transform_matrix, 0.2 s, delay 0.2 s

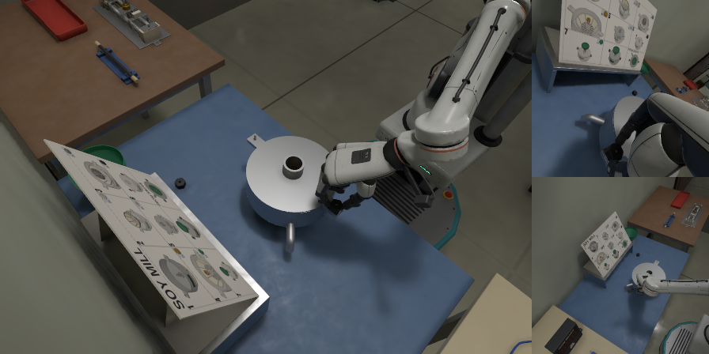R 614 74 161, 0 0 -100, 64 -77 0, 14, tips 19 42 176, 22 90 178, 10 63 99, -14 58 88, -31 58 79. Base. Camera 1032 284 888, -37 -42 -83, -78 62 4
matrix: 0.765 0.644 0.001 0.614 0.644 -0.765 -0.002 0.074 -0.001 0.002 -1.000 0.161; gripper: 0.014; thumb: 0.019 0.042 0.176; index: 0.022 0.090 0.178; middle: 0.010 0.063 0.099; ring: -0.014 0.058 0.088; little: -0.031 0.058 0.079
base: 0.000 0.000 0.000

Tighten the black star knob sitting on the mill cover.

matrix: 0.768 0.641 0.000 0.614 0.641 -0.768 -0.001 0.074 -0.001 0.001 -1.000 0.161; gripper: 0.018; thumb: 0.021 0.039 0.177; index: 0.022 0.093 0.178; middle: 0.009 0.063 0.102; ring: -0.014 0.056 0.092; little: -0.030 0.056 0.083
